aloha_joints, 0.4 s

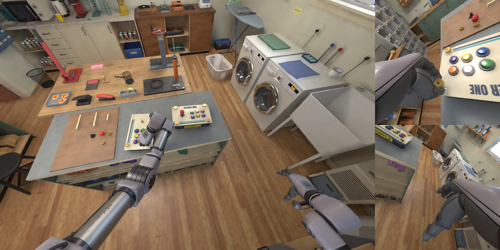R joints -30 65 126 28 -50 44, 399 -420 194, 0 0 -100, 100 0 0, 96, tips 15 -12 123, 26 105 124, 5 106 125, -16 106 122, -40 102 103. L joints 39 -2 45 -28 -111 134, 524 341 99, 0 1 -100, 72 -70 0, 18, tips 15 -31 124, 22 -64 125, 5 -64 124, -12 -43 56, -28 -40 51. Torso joints 775. Base. Head 11 57. Camera 228 14 855, 53 11 -84, 20 -98 0
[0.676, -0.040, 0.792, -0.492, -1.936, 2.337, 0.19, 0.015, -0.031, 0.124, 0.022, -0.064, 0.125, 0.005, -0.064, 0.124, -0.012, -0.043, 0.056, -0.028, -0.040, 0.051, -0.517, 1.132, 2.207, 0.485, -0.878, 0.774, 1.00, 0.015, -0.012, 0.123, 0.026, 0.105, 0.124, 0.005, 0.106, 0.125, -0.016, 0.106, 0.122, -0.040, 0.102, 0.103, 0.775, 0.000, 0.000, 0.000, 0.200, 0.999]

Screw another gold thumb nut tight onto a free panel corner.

[0.712, -0.033, 0.733, -0.430, -1.950, 2.435, 0.04, 0.017, -0.049, 0.118, 0.021, -0.056, 0.122, 0.005, -0.055, 0.120, -0.012, -0.043, 0.056, -0.027, -0.040, 0.051, -0.517, 1.132, 2.207, 0.486, -0.879, 0.773, 1.00, 0.015, -0.012, 0.123, 0.026, 0.105, 0.124, 0.005, 0.106, 0.125, -0.016, 0.106, 0.122, -0.040, 0.102, 0.103, 0.775, 0.000, 0.000, 0.000, 0.197, 1.000]
